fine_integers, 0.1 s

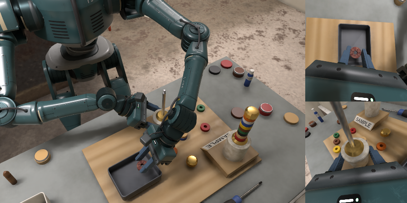R 448 167 70, 34 78 -53, 92 -40 1, 71. L 575 44 69, -3 -57 -82, -100 6 0, 33. Base. Camera 932 -81 784, -60 27 -75, 40 92 0
44783,16728,6970,-19753,-13041,-10987,7145,57498,4368,6907,18147,-19254,5676,3280,0,0,0

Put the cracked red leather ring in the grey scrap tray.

44802,16752,6969,-19762,-13047,-11010,6158,57436,4754,4517,18155,-19255,5696,0,-5,-2,0
